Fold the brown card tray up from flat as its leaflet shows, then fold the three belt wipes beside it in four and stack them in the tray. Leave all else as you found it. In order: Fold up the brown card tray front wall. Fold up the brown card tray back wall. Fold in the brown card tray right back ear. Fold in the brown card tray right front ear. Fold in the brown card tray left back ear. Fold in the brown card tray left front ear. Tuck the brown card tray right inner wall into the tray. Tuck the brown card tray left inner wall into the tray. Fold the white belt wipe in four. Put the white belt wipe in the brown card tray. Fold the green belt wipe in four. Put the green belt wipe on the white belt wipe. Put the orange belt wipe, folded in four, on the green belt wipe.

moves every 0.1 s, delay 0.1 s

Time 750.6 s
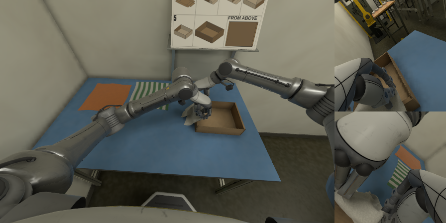C550 R546624376500600504400499509000t516531633i523545632m507547633r489551632e623562304 L544624348499600499400499509000t521437628i525425634m505459630r489441632e444601324 E505550

R523505498t503530488 L522506496t501480487e515492505
R515503499t503530488 L515503497t501480487e509492505
R507501499t503530488 L506501497t501480487e505496502
Rt503530488 L501500498t501480487e502499500
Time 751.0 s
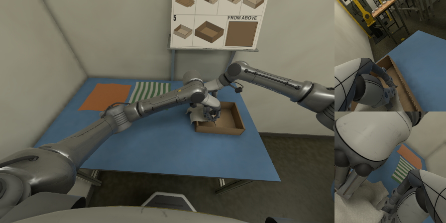C550 R555626375500600503400499509000t516531633i523545632m507547633r489551632e626562301 L553626347499600500400499509000t521437628i525425634m505459630r489441632e448598326 E505550

Rt503530488 Lt501480487
Rt503530488 Lt501480487
Rt503530488 Lt501480487
Rt503530488 Lt501480487
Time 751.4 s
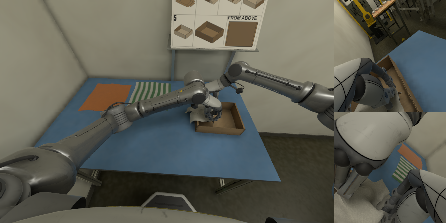C550 R555626375500600503400500509000t516531633i523545632m507547633r489551632e626562301 L553626347500600500400500509000t521437628i525425634m505459630r489441632e448598326 E505550

Rt503530488 Lt501480487
Rt503530488 Lt501480487
Rt503530488 Lt501480487
Rt503530488 Lt501480487
